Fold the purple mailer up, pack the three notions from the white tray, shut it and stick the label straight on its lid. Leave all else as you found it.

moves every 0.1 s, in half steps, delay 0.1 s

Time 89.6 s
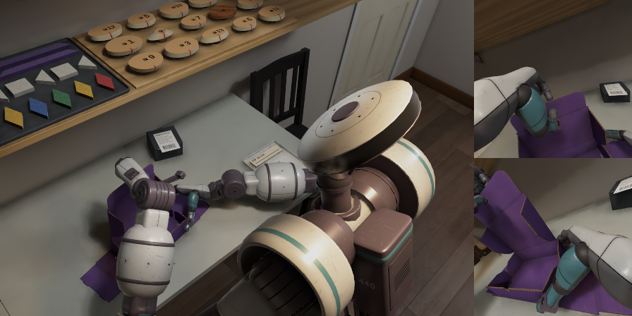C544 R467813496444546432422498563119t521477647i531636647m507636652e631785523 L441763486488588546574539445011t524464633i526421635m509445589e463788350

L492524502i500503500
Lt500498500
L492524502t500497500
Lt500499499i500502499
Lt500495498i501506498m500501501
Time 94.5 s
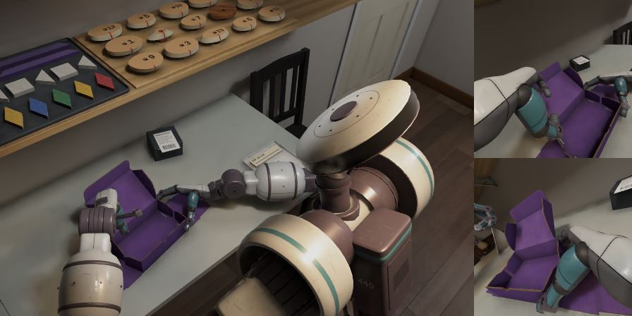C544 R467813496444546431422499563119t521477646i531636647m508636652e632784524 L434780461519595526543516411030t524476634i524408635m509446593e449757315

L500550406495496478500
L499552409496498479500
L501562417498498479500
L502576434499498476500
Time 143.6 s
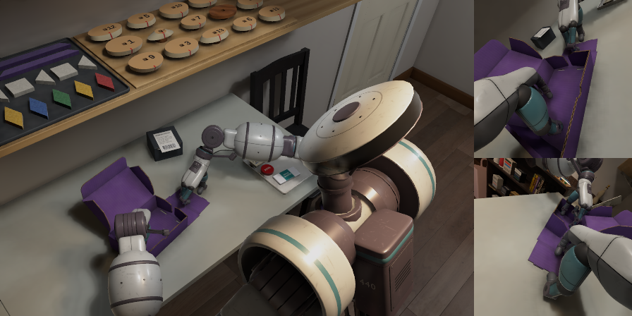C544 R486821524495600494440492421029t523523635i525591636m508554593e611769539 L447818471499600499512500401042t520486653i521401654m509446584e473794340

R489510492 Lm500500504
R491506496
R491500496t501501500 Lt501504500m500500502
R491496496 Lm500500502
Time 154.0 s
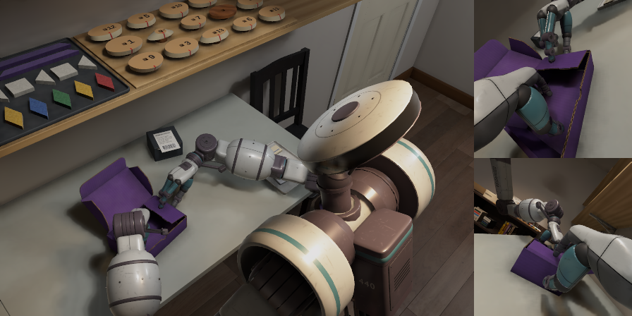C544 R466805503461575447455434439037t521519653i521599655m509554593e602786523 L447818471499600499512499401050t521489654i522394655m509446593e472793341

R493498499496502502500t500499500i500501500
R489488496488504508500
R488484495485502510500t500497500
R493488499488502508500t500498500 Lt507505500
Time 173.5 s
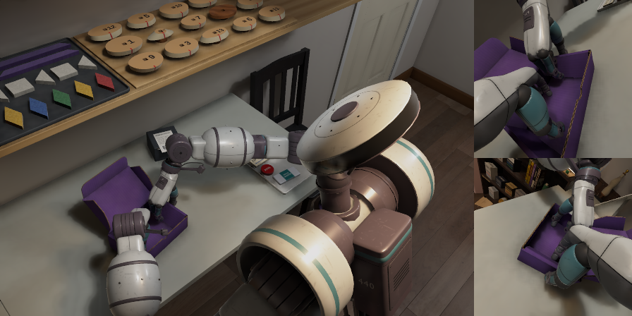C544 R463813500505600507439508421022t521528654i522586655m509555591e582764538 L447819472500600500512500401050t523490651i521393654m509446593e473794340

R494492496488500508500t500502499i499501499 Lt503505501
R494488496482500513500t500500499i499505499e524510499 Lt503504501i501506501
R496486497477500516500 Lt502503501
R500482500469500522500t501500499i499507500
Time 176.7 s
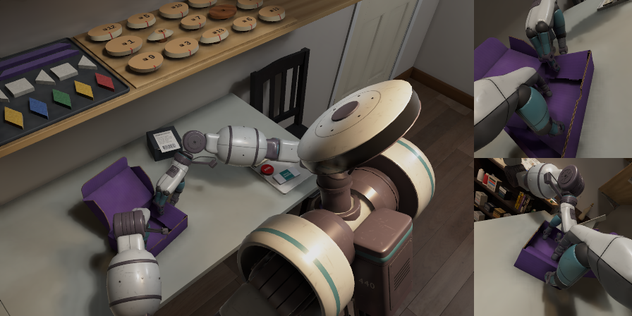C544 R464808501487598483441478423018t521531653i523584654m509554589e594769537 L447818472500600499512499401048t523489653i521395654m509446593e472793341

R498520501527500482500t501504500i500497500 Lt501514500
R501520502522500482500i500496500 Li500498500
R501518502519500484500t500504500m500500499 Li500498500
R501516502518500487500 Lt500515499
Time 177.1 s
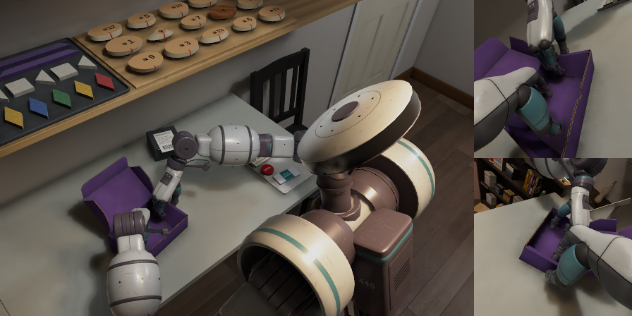C544 R465812501501600502439502421012t522535652i523581654m509554589e587764539 L447818472500600500512500401047t523488653i522395655m509446593e473793341

R501514502520500486500i500497500 Li500497501
R502514504518500487500t499502500
R501514506514500488500m500500501 Lt500515499
R502514508509500491500t500501500 Lt500512499
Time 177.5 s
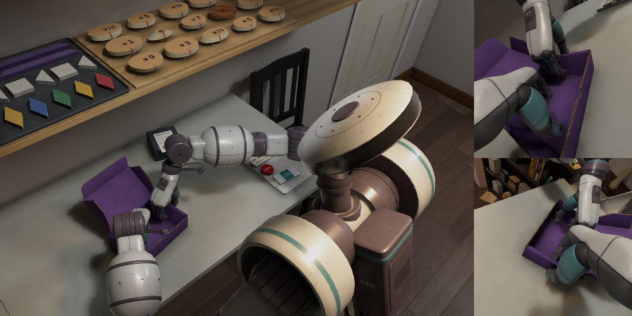C544 R466813501510598515440518422010t522538652i523582654m509554587e581760540 L447818471500600500512500401052t523492653i521394655m509446593e473794340

R503512510505500493500 Lt501508499
Lt501504500
R504514512 Lt501500500i500498499
Lt501498500
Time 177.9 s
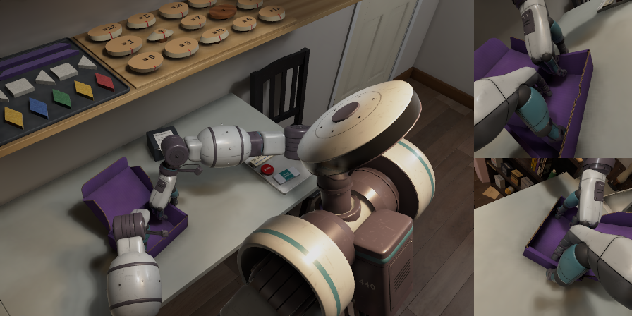C544 R466813501514597519441524423010t522538652i523583655m509554588e578759540 L447818471500600501512501401060t524499652i521393655m509446593e473794339

Lt501495500i501499499
Lt501494501i501501500
Lt501492501
Lt500491501i500503501
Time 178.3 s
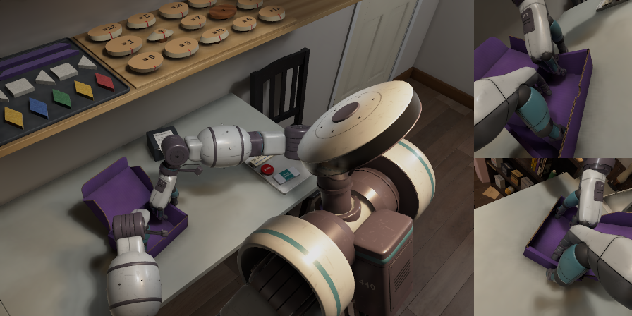C544 R466813501514597519441524423010t522538652i523584655m509554588e578759540 L447819471500600500511500401059t524498652i521390654m509446593e473793340

Lt500490500
Lt500488500
Lt500487501i501504501
Lt500486501i501505501
Lt499485501i501506501
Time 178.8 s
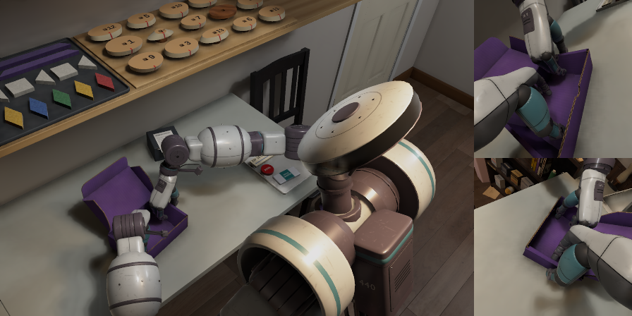C544 R466813501514597519441524423010t522538652i523584655m509554588e578759540 L448819470500600500511500401059t524497653i521391655m509446593e473793340

Lt499484500
Lt499483500i501507500
Lt498481500
Lt498480500i501508500
Lt498479500
Lt498478500i501509501
Lt498477500i501510501
Lt499478500
Li501509500
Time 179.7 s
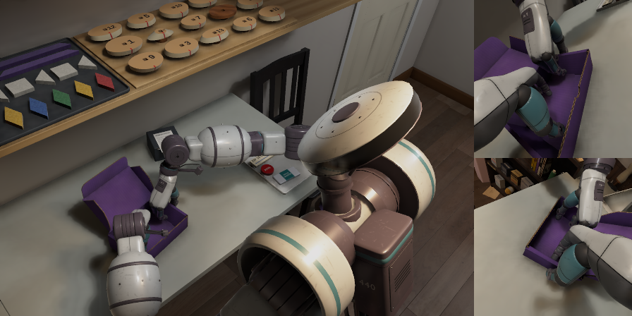C544 R466813501514597519441524423010t522538652i523584655m509554588e578759540 L448818471500600500512500401053t522492653i521392655m509446593e473793340

hold
Li501506500
Lt502495500
Lt502498500i501502500
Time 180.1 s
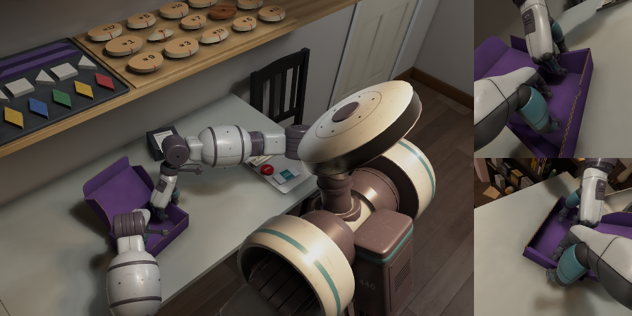C544 R467814502514597519441524423010t522538652i523582655m509554588e579759540 L448818471500600499511499401037t520479653i522398654m509446593e473793340

Lt503501501i501501501
Lt503503501i500500501
Lt504505501
Lt504507501i500498500
Lt505509501i500497500
Lt505511501i500495500
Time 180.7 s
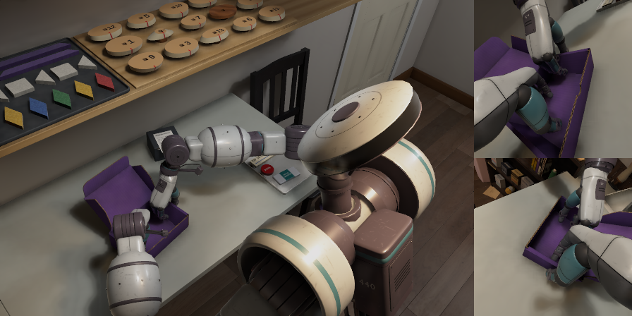C544 R467814502514597519441524423010t522538652i523582655m509554588e579759540 L447818471500600500511500401037t520480653i522399655m509446593e473793340

Lt504513501i499494500
Lt504515501i499493500
R498510505498500501500i500497500 Lt504517501i499492500
R496508502490500507500i500499500 Lt503518500i499492499
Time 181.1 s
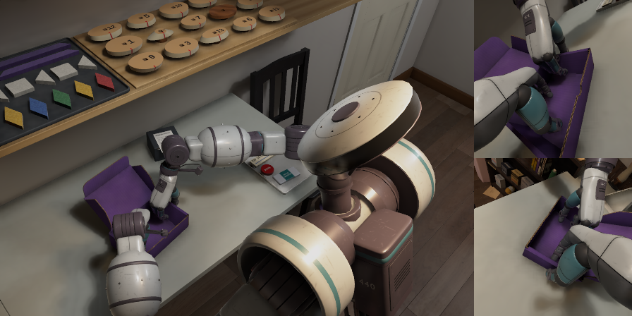C544 R467814502514597519441524423010t522538652i523582655m509554588e579759540 L447818471500600500511500401039t521480653i522397655m509446593e473793340

R495508498483500511500t500499500i500501500 Lt503520500i499493499
R491504496480500514500 Lt503521500
R489502492485500510500t500499500i500502500 Lt503521500
R490508489503500496500i500502500 Lt503522500
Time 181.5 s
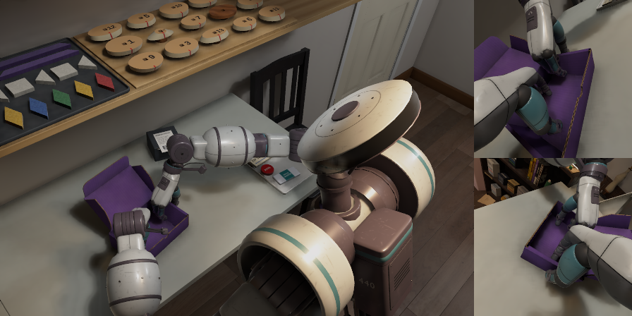C544 R466814501506599509439511421014t522534653i523583655m509554588e583762539 L447818472500600499511499401045t520484653i521391654m509446593e472793341

R490514489518500487500t500504499i499500500 Lt503521499i500499500
R490512494523500484500i500499500
R495510498520500486500t501510498i501493498m500500504e462478501 Li501501500
R497512504t502524494i503481495m500500501 Li501503500
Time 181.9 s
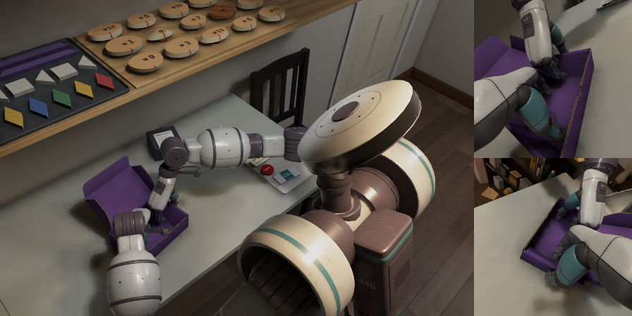C544 R465815500514597520441524423019t522530653i523584655m509554588e578760539 L447819471500600499511499401060t522498653i520389654m509446593e472793341

R501510506t503536488i505470490m500500497 Lt501504500i501504501
R500506504t503537487i505473490 Lt501499500i501505501
R499504503m500500496 Lt502494501i502506501
R498502501t503532488i503480492m500500496 Lt502492501i502507501
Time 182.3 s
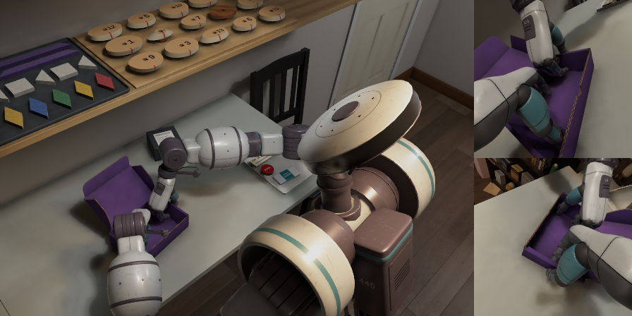C544 R466815502516596523441528424001t522540651i526568651m509554586e576759539 L448819471500600500512500401066t522503652i520389654m509446593e473794340

R496500497t503530488i501487495m500500496 Lt502489501i502508501
R497500499497500499500m500500496 Lt502487501i502510501
R496500502496500502500m500500496 Lt502486501i502511501
R496500502495500503500 Lt501484500i502513501
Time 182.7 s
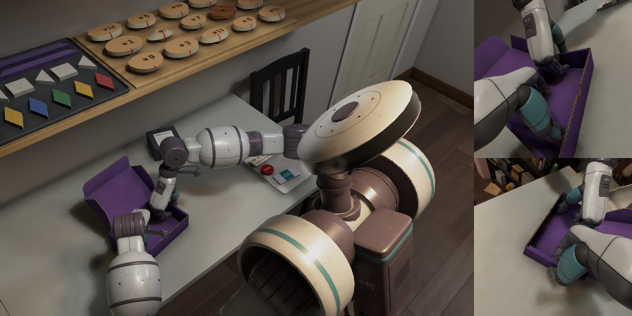C544 R467815502517596522441528424000t522542651i525567651m509555582e577758540 L447819471500600500512500401065t523502653i521387654m509446593e473794340

R499500503495500503500m500500497 Lt501482500i502514501
Lt501480500i502515501
Lt500481500i501515501
Lt500482500
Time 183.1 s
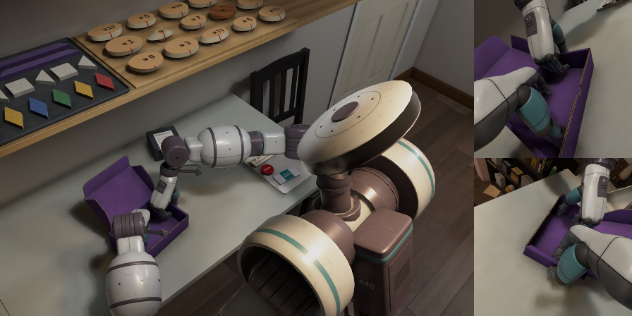C544 R467815502515597520441525424000t521543651i525567651m509556579e578759540 L447818471500600500511500401056t523495652i522391655m509446593e473793340

Rt505528488i503484493 Lt500483500i501512500
Lt500484500
hold
Lt500489501i500507500
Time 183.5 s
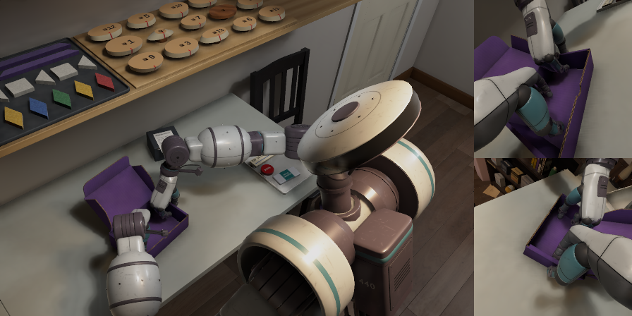C544 R467815502515597520440525424000t522543651i525568651m509556578e579759540 L448818471500600500511500401045t522487652i522397655m509446593e473793340

Li500505500
Lt501493501i500504500
hold
Lt501495500i500502500
Lt502497500i500501500
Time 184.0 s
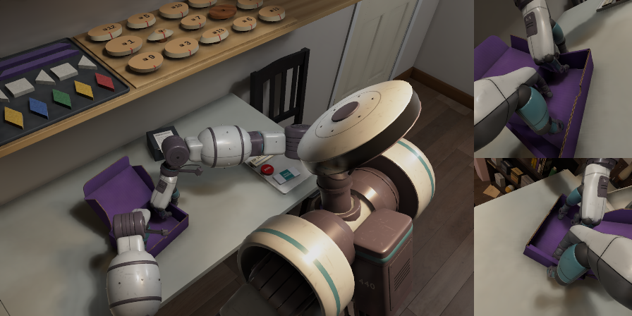C544 R467815502515597520440525424000t522543651i525568651m509556578e579759540 L448818471500600500511500401043t522485653i522398655m509446593e473793340

Lt502498501
Rt506528488i503485493 Lt503499501i500500501
Lt503500501i500499501
Lt503501501i500498501
Lt503502501i499496500
Lt503503500i499495499
Lt502504500i499494499
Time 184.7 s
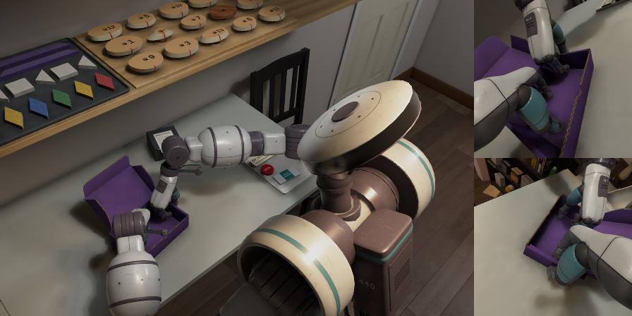C544 R467815502515597520440525424000t522544651i526568651m509556578e579759540 L447818471500600500511500401043t523485654i522398655m509446593e472793340

Lt502506500i499493499
Lt502506501i499493500
Lt502507500i499492500
Rt507529488i502485494 Lt502508500i499493500
Lt502509500i499493500
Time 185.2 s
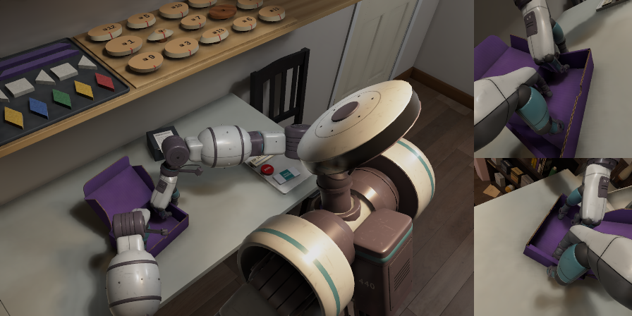C544 R467815502515597520441525424000t522544651i526568651m509556578e579759540 L447818471500600499511499401045t523486653i522396654m509446593e472793340

Lt502510500i499492500
hold
R496502502498500501500t506524490i502487494 Lt501511501
R499500503492500506500t503510497i501494498m500500501 Li500494500
R502498508485500510500t499500500i500500501 Lt501512501
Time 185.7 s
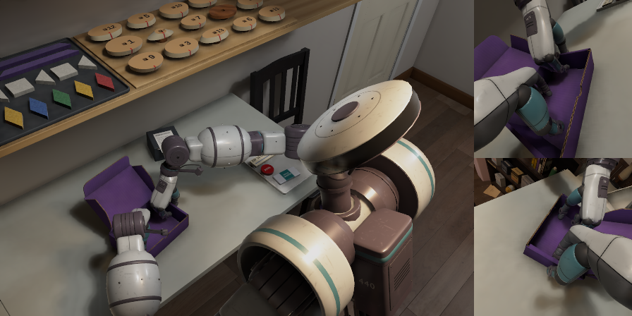C544 R467815502515597520441525423000t522544651i525568651m509556578e579759540 L447818471500600499511499401048t523487653i521392655m509446593e472793340

R503490510479500515500t500501500i500500501 Lt501513500i500499500
R504484512473500518500t500501499i500499499m500499500
R505484509472502521500 Lt501514499i500501500
R502488508472502521500t499499501i499504501m500498510 Lt501515499
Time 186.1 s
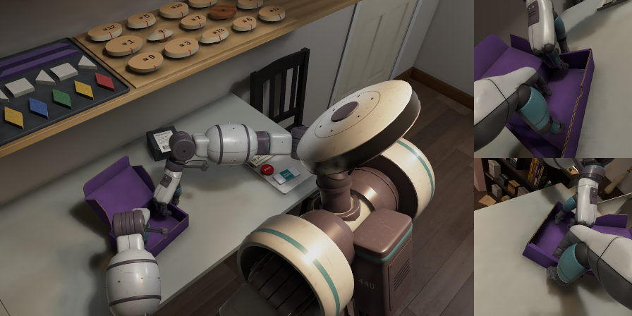C544 R468812503505600507439508421000t522543652i525571653m509556579e586762541 L447818472500600499512499401049t523487654i521389655m509446593e472793341

R502494508472500521500t500511498i501491498m500498511 Li501501500
R502498508472500521500t502523492i503479492m500499506 Lt501515499i501502500
R500502504482500513500t503529488i505472487m500500497
R497502504491500505500i505474488m500500496 Lt501515499i501503500
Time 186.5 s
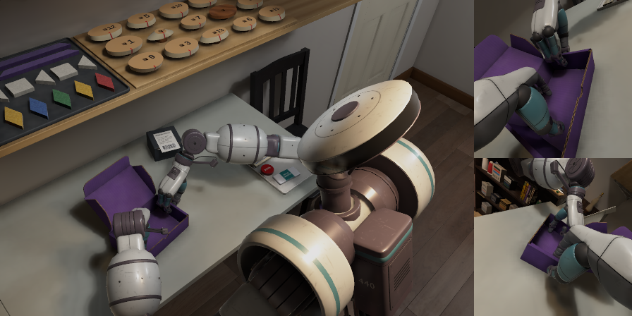C544 R468810503490599487440484422000t522546651i524571653m509554589e596767539 L447818472500600499512499401050t523489653i521390654m509446593e472793341

Ri505472487m500500496
Rt503526489m500500496 Li501503500
R497500499 Lt501513500i501504501
Rm500500497
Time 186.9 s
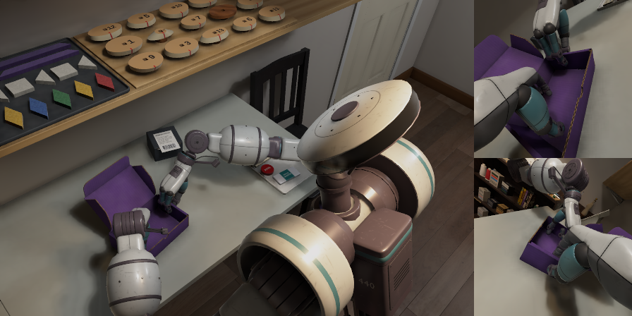C544 R468810504487598484440479423000t522548651i526571653m509554583e597769538 L447818472500600499512499401051t523490653i521391654m509446593e472793341

R497506499502500499500m500501497 Li501505501
R497512499504500498500 Lt501508499
R497520499
R497528499 Lt500502500i501506500
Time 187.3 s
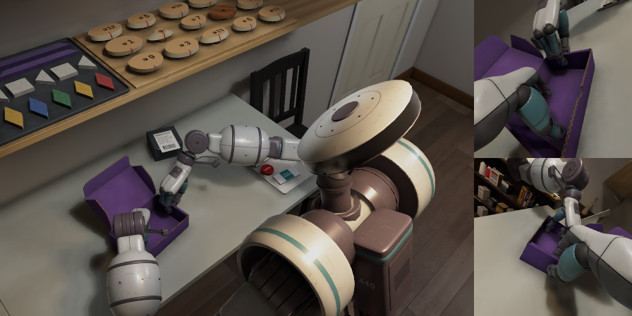C544 R468810504488598485440481423000t523548651i526571653m509555579e597768538 L447819472500600500512500401059t523498653i521391655m509446593e473794340

R497534499 Lt501498500i502507500
R497540499 Lt500496501i502509501
R497542499 Lt501495501
Lt501493501i503510501
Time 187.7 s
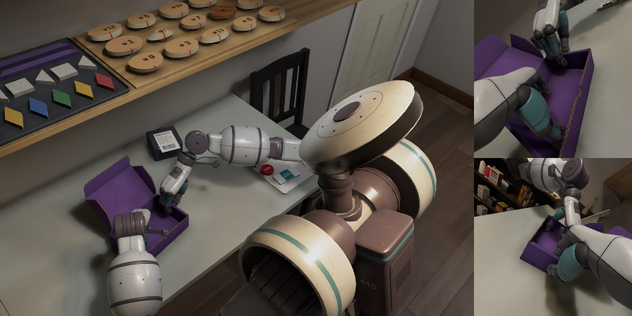C544 R468811504487598485440480423000t523549650i526571653m509555579e597769538 L448819471500600500512500401060t523498652i520389654m509446593e473793340

Lt501492501i503511501
Lt501491501i503511500
Rt502524490i503473488 Lt501490501
R495542498503498496500t502518493i502478491 Lt501488501i503512500
R495544498t501514495i501482493 Lt501487501i502511500
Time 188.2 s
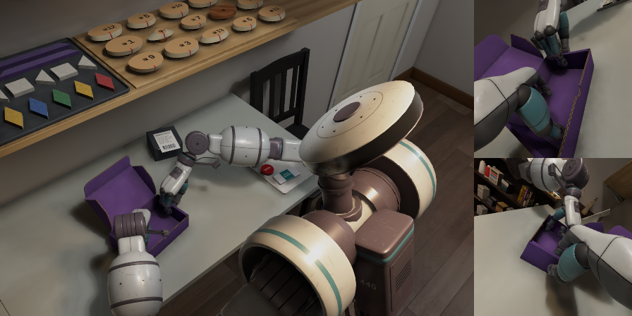C544 R468811504487598485440480423000t522549650i526572653m509555579e597769538 L448819471500600500512500401058t522497653i521392654m509446593e473794340

R495544498502498495500t502512496i502484494e494504496 Lt501486500
R496546500t501511497i502486495 Lt500485500
R496550500t501510497i502488496m500500501 Lt500485500
R496554502t501510497 Lt500484501i501511501
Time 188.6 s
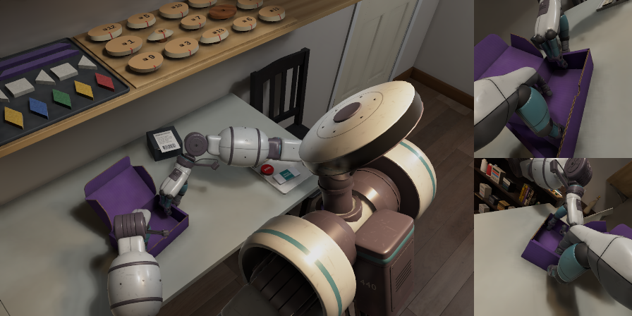C544 R468813503488598487440482422000t522547651i525571653m509556577e596768538 L448819471500600500512500401056t522496653i522393654m509446593e473794340

R496556502t501510497i501490497 Lt501483501
R498560501i501491497
Rt501510497 Lt501482500
R499558503499500494500t500509498i501493498m500500503
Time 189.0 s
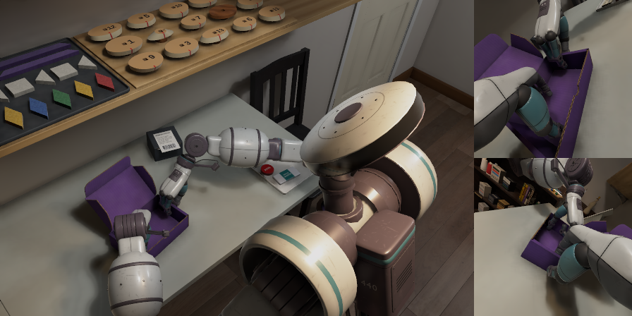C544 R468813503487598487440482422000t522545652i525570653m509557575e596769538 L448818470500600500512500401055t522494653i521393655m509446593e473794340

R498546501502500490500t500504499i500497499m500500502 Lt501481500
R497530499505500488500t500500499i500501500m500500501
R496516500505500488500t500499500 Lt501480500i501510500
R498502501t500501500i500499500 Lt502482500
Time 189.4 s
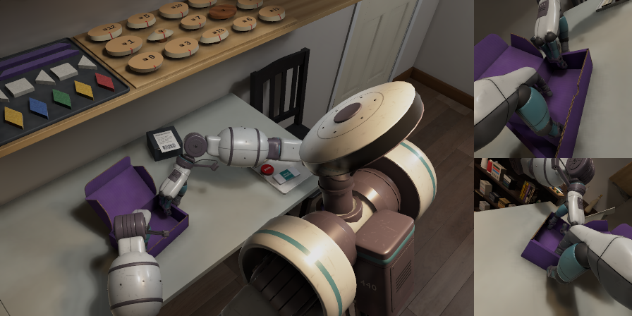C544 R468813503489599490440485421000t522544652i524571653m509557574e596768538 L448818470500600500512500401052t521492653i522395655m509446593e473794340

R496494502t500501500i500499500 Li500506500
R496488502t500499500i500501500m500499502 Li500504500
R496492502t500494500i499506500m500500502 Lt501488500i500502500
Rt500489500i499511500m500498508 Lt501491500i499500500
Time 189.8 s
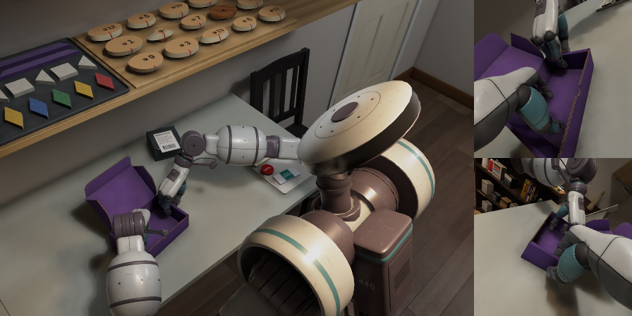C544 R468811503492599491439488421000t522543652i524572654m509556576e594767539 L448818471500600500511500401042t522485653i522399655m509446593e472794340

Rt500491501i499509501m500499506 Lt501494500i499499500
Rm499500509 Lt502496500i500498500
Rm499500508 Lt502497500i499497500
Ri500501500m500500504 Lt502499500i499496500
